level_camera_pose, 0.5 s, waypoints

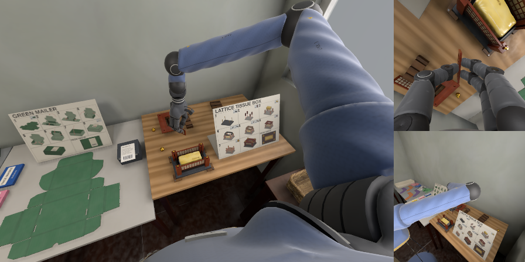R -97 612 574, -4 100 -5, -52 -6 -85, 0, tips 0 -11 176, 15 11 177, -15 10 178. Base. Head -19 48. Camera 1586, 0 75 67, 100 0 0
R476653394496600495448494415000t500500500i500500500m500500500 B500500500 E500500

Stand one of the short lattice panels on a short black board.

R473645355493600497408492461000t500518492i500486494m500486494
